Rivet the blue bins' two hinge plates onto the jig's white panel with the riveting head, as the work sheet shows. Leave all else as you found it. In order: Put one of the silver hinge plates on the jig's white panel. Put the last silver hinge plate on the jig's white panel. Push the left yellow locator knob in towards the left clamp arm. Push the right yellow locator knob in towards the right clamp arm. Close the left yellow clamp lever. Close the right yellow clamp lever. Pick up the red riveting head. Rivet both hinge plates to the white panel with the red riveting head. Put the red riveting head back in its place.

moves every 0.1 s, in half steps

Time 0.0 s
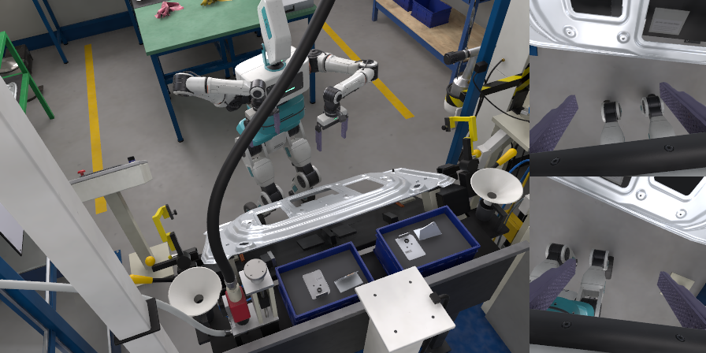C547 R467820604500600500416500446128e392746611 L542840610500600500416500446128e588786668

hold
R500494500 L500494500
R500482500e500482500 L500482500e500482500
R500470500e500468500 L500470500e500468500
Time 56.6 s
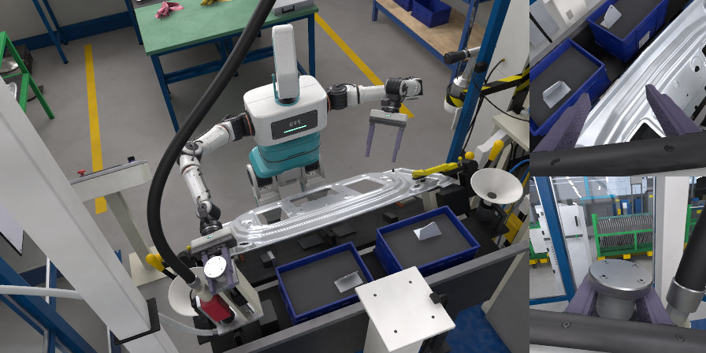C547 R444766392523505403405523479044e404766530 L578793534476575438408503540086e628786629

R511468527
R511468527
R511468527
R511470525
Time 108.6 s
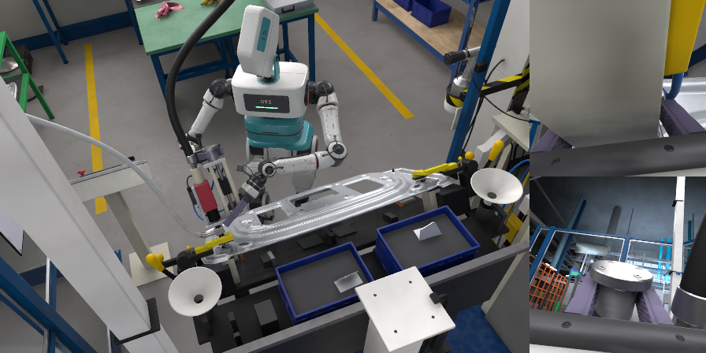C547 R427768532543436436413490451044e372847636 L426833501433544440474562574091e541815568

hold
hold
hold
R503470528 L508454485
R500454538 L506438495
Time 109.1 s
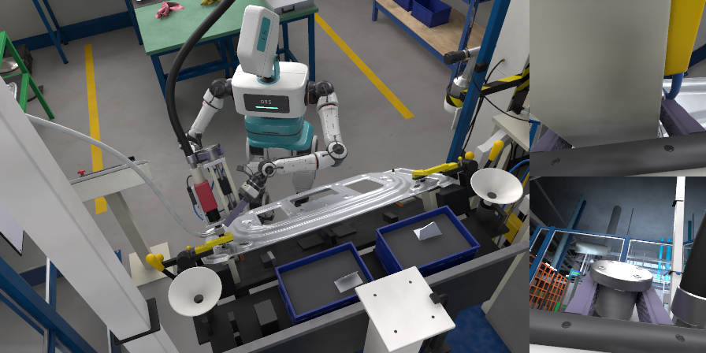C547 R427768532543436436413490451044e372847636 L426833501433544440474561574091e541815568

R500436550 L503418506
R499420563491504507500 L498400514491484509500
R498414567 L496394521491484511500
R493410563495504507500 L493396525495486511500
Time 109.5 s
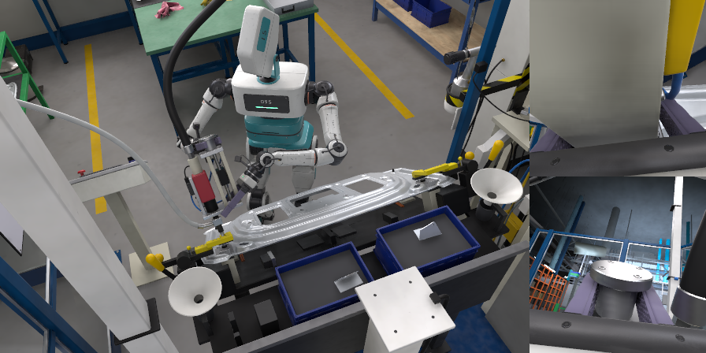C547 R425758538543436436413491451044e369844636 L425823507433544440474562574091e540811567

R491412559499506506500 L487402530499488510500
R484424550503508506500 L484416532503490508500e473466493
R480438538506510503500 L479434531507490507500
R477446529508510503500 L479444527511490507500
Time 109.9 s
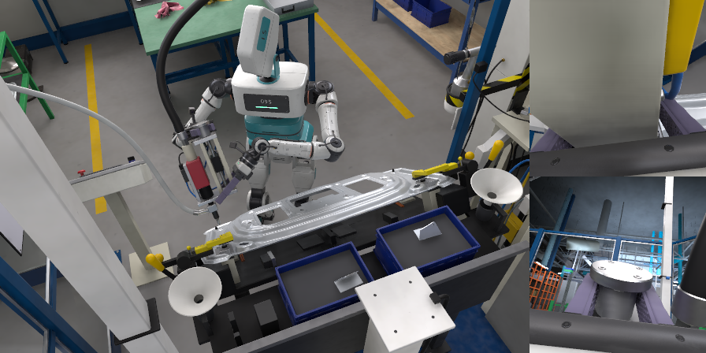C547 R420748542538440429411497455044e365840636 L420815516432550447480558579091e537805566

R479448527508510503500 L479446527511490507500
R479450529508510503500 L481446528511490507500
R479450529508512503500e464448498 L479446531513492507500
R477452527510512503500e466446498 L479446531513492507500
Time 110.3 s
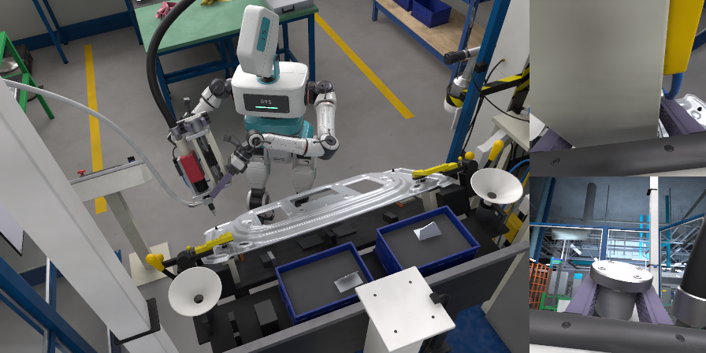C547 R413743543530447421408506461044e360834636 L415813525432559458488548587091e531801565

R477452525510510503500e468446498 L479446531513490507500
R477454525510510503500e468446500 L479446531513490507500
R475456525510512501500e470444499 L477446531515492506500
R474458523510512501500e474444499 L477448531515492506500
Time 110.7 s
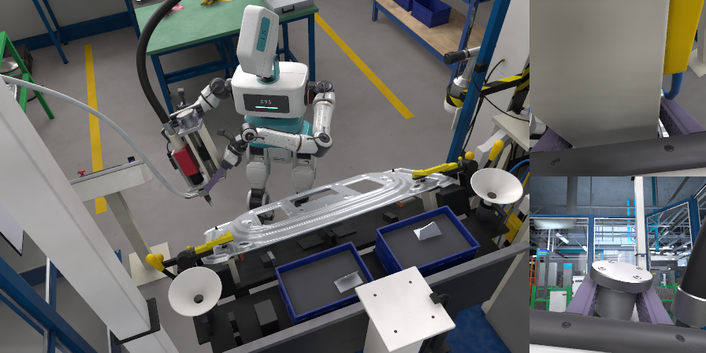C547 R406739543523456413407515468044e355826636 L411810533432567469496538592091e524797566

R474460523510512501500e478446499 L480448533515490506500
R472460523512512501500e478448499 L480446533515490504500
R470462523512514501500 L478446533517492504500
R470464522512514503500 L478446533517492504500
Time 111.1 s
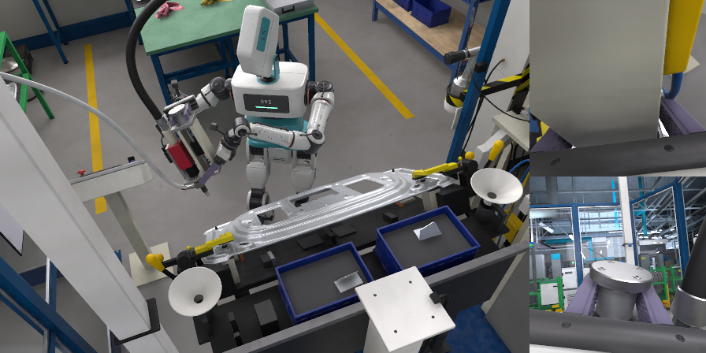C547 R398736544516467407406523476043e351817636 L406808542434573482504527596091e517793567

R470466522512512501500 L480446533517490504500
R470466522512512501500 L480446535517490504500
R470468522512514501500 L480446535517492504500
R474472521510514503500 L483448528515490504500
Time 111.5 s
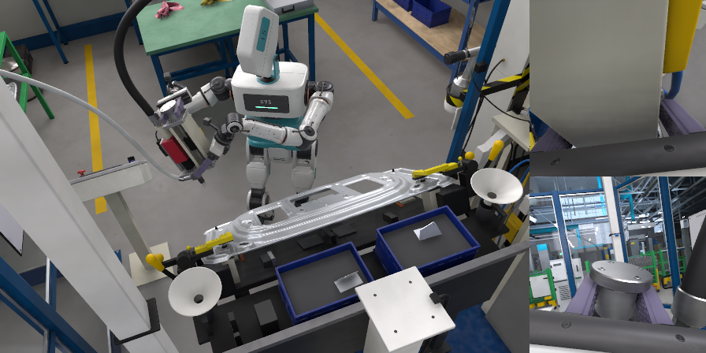C547 R391734544509478403406530484043e349810636 L401805551436577495510514598091e509789570

R482474520508512503500 L486452520511488505500
R492476517 L493456507507486505500
R500478516
hold
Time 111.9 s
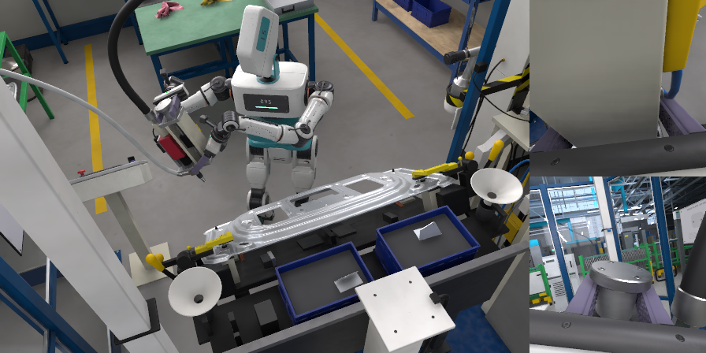C547 R387734544506482402406533488043e348807636 L400804554437578501512509599091e506788571

hold
hold
hold
B503500506
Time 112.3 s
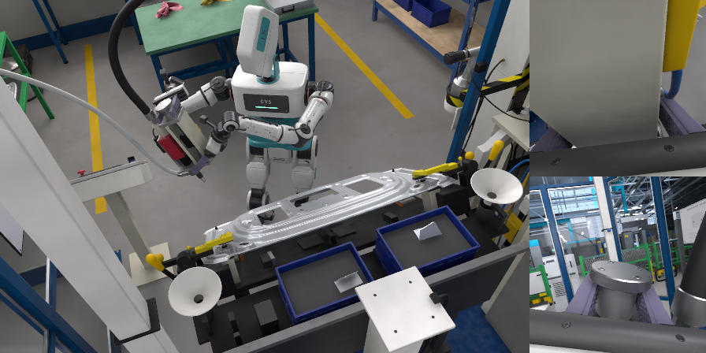C547 R387734544506482402406533488043e348807636 L400804554437578500512509599091e506788571

B510500518
B518501532
R511482507 L504464485 B526501546
L504464485 B533502557
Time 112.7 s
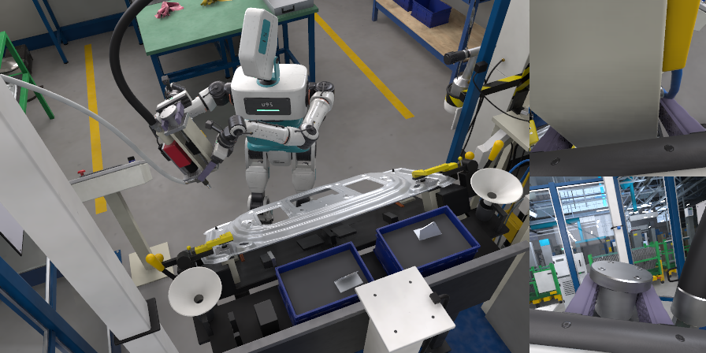C547 R397734530514482403408533480043e351807618 L409804541438578495504510599091e513788567

B538502565
R512478515497504510500 L503462494 B541502570
B542503572
B541503571
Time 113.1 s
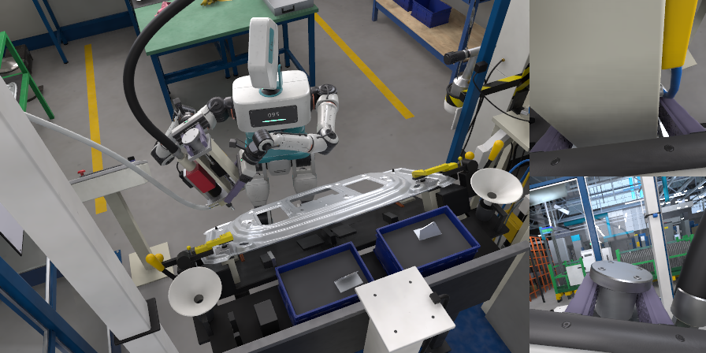C547 R425734497534481408414534461044e362808574 L436804510440578481483510598091e532788558

L504450502 B538503567
B534502560
B529501550
B522501539
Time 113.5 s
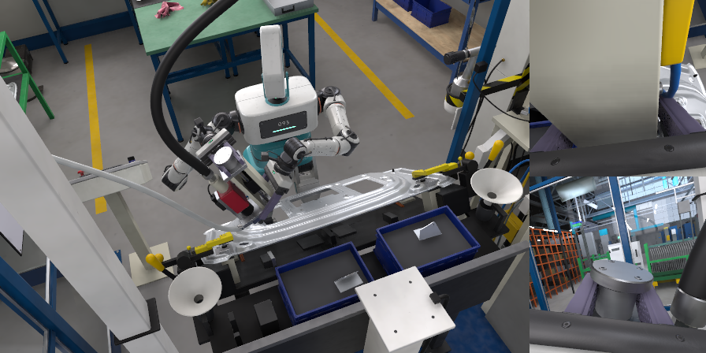C547 R456734475551482416423534446044e380807539 L465802489445578470465511593091e550787555

R503480526 B514501525
L493458507 B506500511
R501478528
R501478528
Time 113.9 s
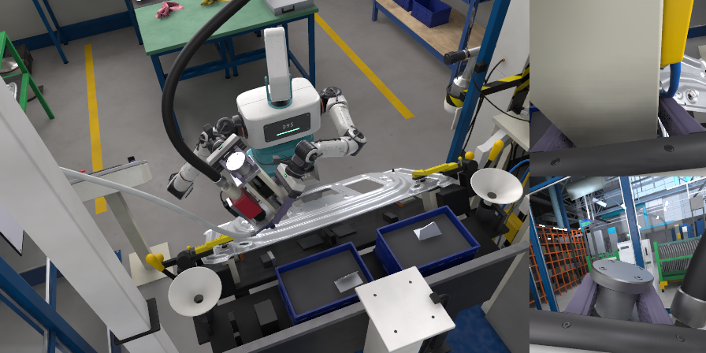C547 R464734470554481418425534443044e385807531 L472802485447578467460511591091e555787555

hold
hold
hold
hold
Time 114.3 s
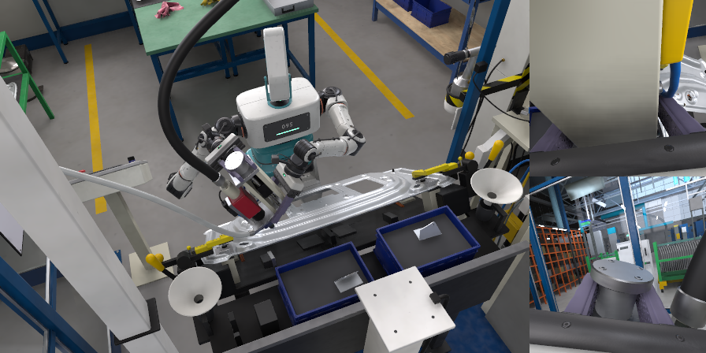C547 R463734471554481418425534443045e384807531 L472802485447578467460512591091e554787555

hold
R503494512498500500500 L505480511498500500500
hold
hold
